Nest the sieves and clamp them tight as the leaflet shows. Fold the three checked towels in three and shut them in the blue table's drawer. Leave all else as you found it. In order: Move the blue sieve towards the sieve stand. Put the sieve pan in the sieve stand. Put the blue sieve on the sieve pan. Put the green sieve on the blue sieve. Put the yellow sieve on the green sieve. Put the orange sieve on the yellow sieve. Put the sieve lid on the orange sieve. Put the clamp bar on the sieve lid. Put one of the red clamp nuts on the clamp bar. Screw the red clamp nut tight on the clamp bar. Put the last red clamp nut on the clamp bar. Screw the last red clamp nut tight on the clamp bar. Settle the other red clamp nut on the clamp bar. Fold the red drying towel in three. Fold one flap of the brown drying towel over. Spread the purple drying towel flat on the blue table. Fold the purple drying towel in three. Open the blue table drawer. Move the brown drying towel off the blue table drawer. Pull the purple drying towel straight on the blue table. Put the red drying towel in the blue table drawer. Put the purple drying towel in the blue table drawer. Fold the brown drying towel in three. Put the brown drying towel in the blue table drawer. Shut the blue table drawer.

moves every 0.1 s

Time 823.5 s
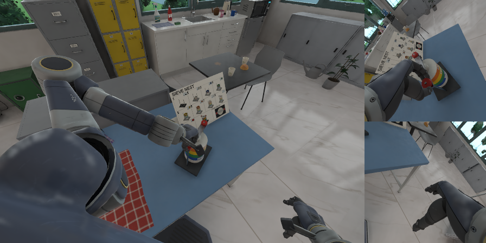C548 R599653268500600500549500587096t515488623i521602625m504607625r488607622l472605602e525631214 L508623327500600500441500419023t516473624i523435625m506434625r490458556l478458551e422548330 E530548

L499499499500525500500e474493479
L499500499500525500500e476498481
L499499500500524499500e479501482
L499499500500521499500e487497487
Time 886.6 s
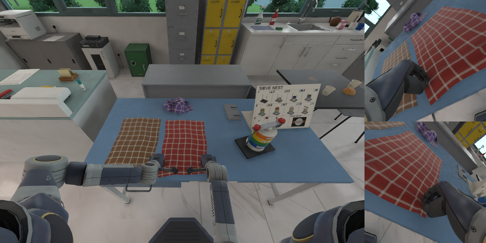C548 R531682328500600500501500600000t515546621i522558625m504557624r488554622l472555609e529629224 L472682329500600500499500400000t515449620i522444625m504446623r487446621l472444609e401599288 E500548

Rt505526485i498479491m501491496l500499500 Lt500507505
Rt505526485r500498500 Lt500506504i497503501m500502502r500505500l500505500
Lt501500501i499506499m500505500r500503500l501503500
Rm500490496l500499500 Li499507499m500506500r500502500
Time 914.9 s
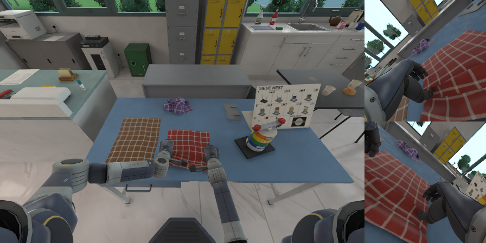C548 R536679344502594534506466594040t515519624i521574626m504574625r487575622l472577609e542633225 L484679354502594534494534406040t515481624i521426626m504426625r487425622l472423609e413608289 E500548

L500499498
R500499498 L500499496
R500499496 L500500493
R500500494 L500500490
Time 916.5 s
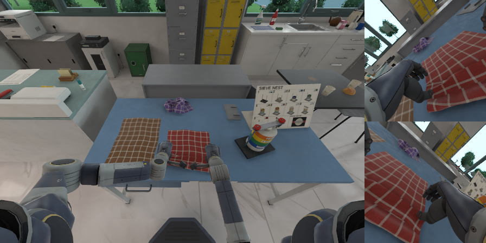C548 R537674343502596527506473596042t515518624i521575626m504575625r487575622l472578609e543633225 L483675348502596527494527404041t515481624i521425626m504425625r487425622l472422609e408606288 E500548

R503502517491500501500i500501500 L499502518491500501500i500499500r500499500
R504503518491500501500t500499500i500501500m500501500l500501500 L499503519491500501500t500502500i500499500r500499500l500499500e506486517
R503503519491500501500m500501500 L499503519491500500500i500499500r500499500e507484518
R503503519490500500500t500498500i500501500m500501500r500501500l500501500 L498502519491500500500i500499500m500499500l500498500
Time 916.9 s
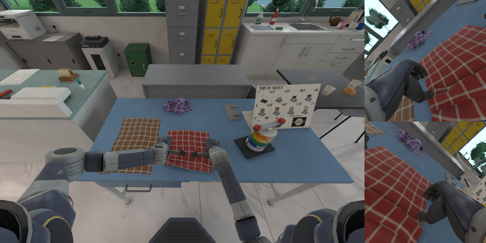C548 R538676351501599513507487599044t515518624i521576626m504576625r487577622l472579609e556636240 L482676356501599513494513401044t515483624i521424626m504424626r487423622l472421610e411600295 E500548

R503503517491500500500 L498503517491500500500r500499500l500499500
R502504514493500501500t500499500e525495535 L499504515492500501500
R501505510495500501500e517495526 L499504511495500501500
R502505506497500500500 L500505506497500500500
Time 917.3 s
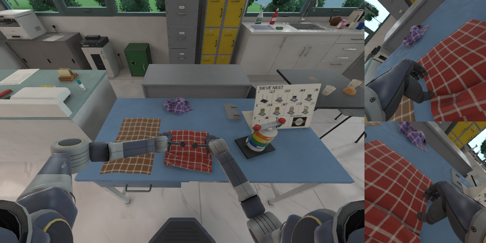C548 R539679356500600503507497600045t515517624i521577626m504577625r487577622l472579609e567634255 L481678361500600503494503400045t515483624i521423626m504423626r487423622l472421610e414596300 E500548

R500505503498500500500 L499505502
R500505500 L499505500
R500504499 L499504499500500500500
L500503499
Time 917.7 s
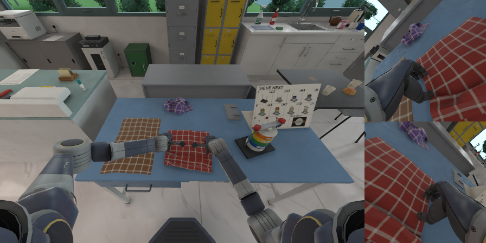C548 R539681357500600502507498600045t515517624i521577626m504577625r487577622l472579609e568633257 L481681362500600502494502400045t515483624i521423626m504423626r487423622l472421610e415597300 E500548

R500501500
hold
R500499499
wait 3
R501500500 L501500500
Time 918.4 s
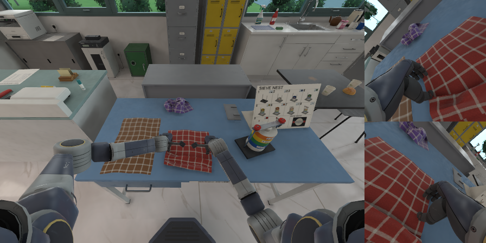C548 R539681357500600502507498600045t515517624i521577626m504577625r487577622l472579609e568633257 L481681362500600502494502400045t515483624i521423626m504423626r487423622l472421610e416597300 E500548

R501501500 L502501500
R501501500 L502501500
R500502500 L502501500
R500502500 L502502499
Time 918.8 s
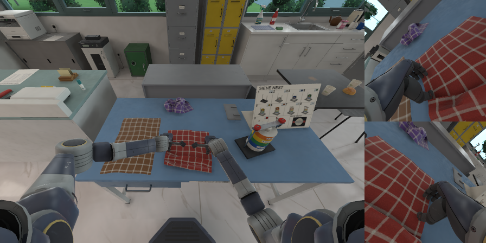C548 R539682358500600502507498600045t515517624i521577626m504577625r487577622l472579609e568633257 L482682362500600502494502400045t515483624i521423626m504423626r487423622l472421610e417597301 E500548

R500502500 L502503499
R500502500
L500502499
hold
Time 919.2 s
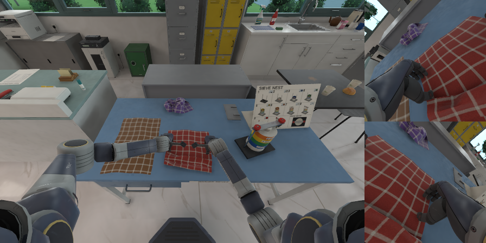C548 R539682358500600502507498600046t515516624i521577626m504577625r487577622l472579609e568633258 L482682363500600502494502400045t514483624i521423626m504423625r487423622l472421610e417598301 E500548

R500503499t500501500 Lm501500500
Rm500501500 L500502500
Lt501500501
hold
Ri500499500r500497500l500498500 Li500501500r500503500l500503500
Rt501508499i500496499m500498499r500493500l500494500 Lt501493499i500505499m500502499r500507500l500507500
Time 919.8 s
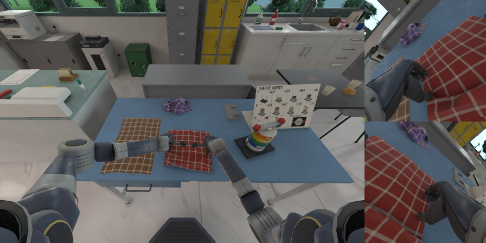C548 R539682359500600502507498600046t515516624i521576626m504577625r487576622l472578609e568633259 L483682363500600502494502400045t514484625i521424626m505423625r487424622l472422610e418598301 E500548

Rt501515498i500492499m500496499r500494500 Lt502486498i500508499m500504499
Rt501519496i500491498m500495499 Lt502483497i500508499m500505499
Rt501517496i500491498m500494499r500497500l500497500 Lt502485497i500507499m500505500r500503500l500503500
Ri500493499m500494500r500496500l500496500 Lt501491498i500506499m500505500r500504500l500504500
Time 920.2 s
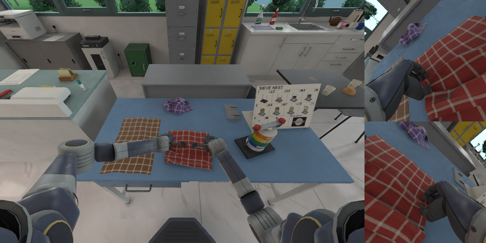C548 R539683358500600502507498600017t516536620i521565623m504570623r487570622l472572609e568633258 L482683363500600502494502400019t516466622i521434624m505429624r487431622l472429610e418598301 E500548

Rt500501501i500497501r500495500l500495500 Lt500499500i500503500r500505500l500505500
R500500498t499495502i500500501r500496500l501495500 Lt499514503i500492501m499497501r500495500l501495500
Rt499494503m500499501r500496500l501495500 Li500489502m499495502
Rr500497500 Lt499509502i500492502m499497502r500497500l500497500
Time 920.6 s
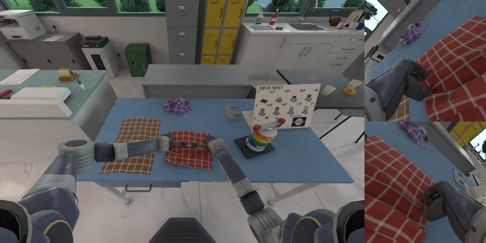C548 R539683358500600502507498600018t515533622i521564624m504567624r487565622l473566609e568633258 L483682363501600502494502400029t516473623i521429625m504428625r487428622l473426610e417598301 E500548

Rt500496502i500502501m500500501r500500499l500501500 Lt499506501i500499500
Rt500493501i500504501m500502501r500505500l500505500 Lt499505501i500502500m500500501
Rt500491502i500506501m500503501r500507500l500507500
Rt500491501m500504500r500506500l500506500 Li500502500m500501500
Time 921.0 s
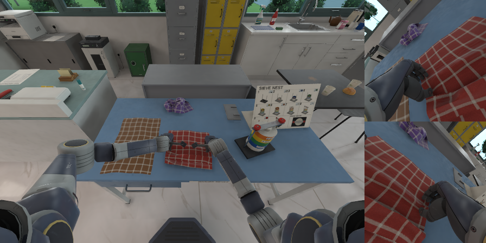C548 R539682359500600502507498600025t515528624i521569625m504569625r487569622l473571609e568633258 L483682363501600502494502400033t515477624i521428626m504429626r487429622l472427610e417598301 E500548

Rt500492501i500504500m500503500
Rt500493501i500501500m500502500
Rt500493501
Rt500498501i500497500m500498500r500498500l500498500 Lt500499501i500503500m500503500r500502500l500502500
Rt500507499i500496499r500495500l500495500 Lt501493499i500505499m500503499r500506500l500506500
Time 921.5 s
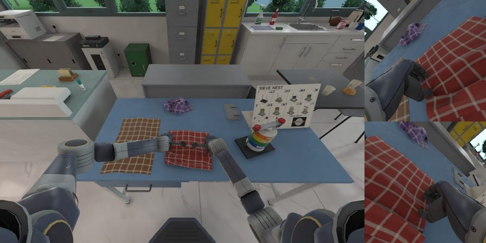C548 R539682359500600502507498600032t515524624i521571625m504571625r487571621l473573609e568633258 L483682363501600502494502400032t515477624i521430626m504429626r487429622l472427610e417598301 E500548

Rt501517496i500492498m500496499 Lt501483496i500510498m500505498r500507500l500507500
Rt502522494i499491498m500495499r500496500l500496500 Lt502480494i500510497m500506498r500506500l501506499
Rt501513496r500497500l500497500 Lt501490497i500506498m500504499
Rt500502500i500498500r500497500l500497500 Lt499513504i500492502m500497502r500495500l500495500
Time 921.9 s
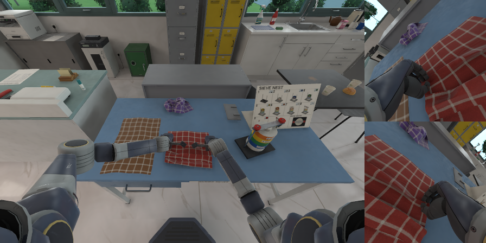C548 R539683358500600502507498600004t517543620i520560623m504565624r487565621l472567609e568633258 L482683362500600502494502400005t517459620i521441623m504437623r487437622l473435609e418598301 E500548

Rt499495503i500501501r500497500l500497500 Lt498516505i500491503m500494503
Rt499493503i500502501m500500501r500497500l500497500 Lt499512503m500493503
Rt499494502i500502501 Lt500505501i500499500m500498501r500501500l500501500
Rt500495501i501502501r500500501l500501500 Lt500503501
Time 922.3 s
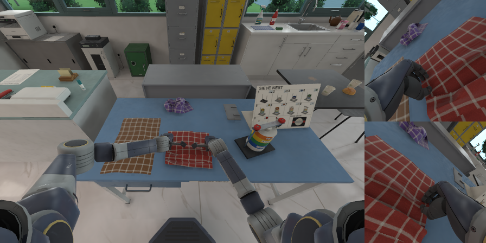C548 R539683358500600502507498600011t515537622i520562624m504565624r487561621l472563609e568633258 L482682363500600502494502400024t515472624i521433625m504432625r487432622l472430609e417598301 E500548

Rt500493502m500499501r500503500l500503500 Lt500499500i500503500m500503500r500504500l500504500
Rt500492502 Lt501491498i500504499m500502499r500505500l500505500
Rt499492502i500502501m500499501 Lt502481494i500509497m500505498
Lt503475491i499512496m500506498r500503500l501503500
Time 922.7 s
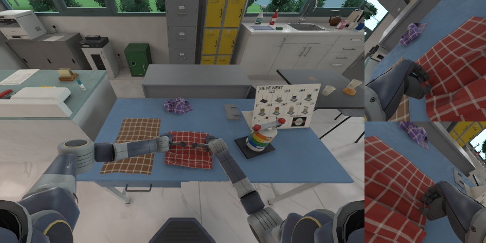C548 R539682358500600502507498600016t515533624i521563625m504563625r487564621l472566609e568633258 L482683363500600502494502400011t516463622i521438624m504436624r487437622l472435609e418598301 E500548

Rt499493502 Lt502483494
Lt501493497i500505499r500502500l500502500
Rt500497501i500499500r500497500l500497500 Lt501492497i500506499m500502500r500502500l500502500
Rt501507498i500495498m500498499r500493500l500493500 L500500499i500507499m500503500r500502500l500502500
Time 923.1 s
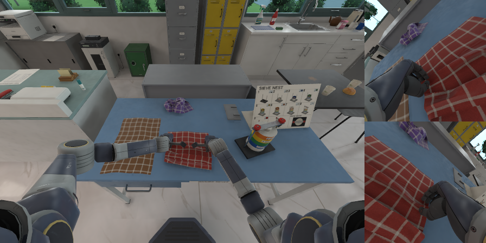C548 R539682358500600502507498600017t515531624i521563625m504563625r487563621l472564609e568633258 L482683363500600502494502400000t517455620i521441624m504439623r487440622l472438609e418598301 E500548

Rt501514496i500492498m500496499 Lr500502500l500502500
Rt502517494i500491497m500495498 Lt500495499i500505499r500502500l500502500
Rt501511496 Lt500498500i500503499m500501500r500502500l500502500
Rt501511496i499494498m500497499r500499500l500499500 Lt500496499i500504499m500502500r500502500l500502500
Rt502518492i499490496m500495498 Lt500493497i500506498
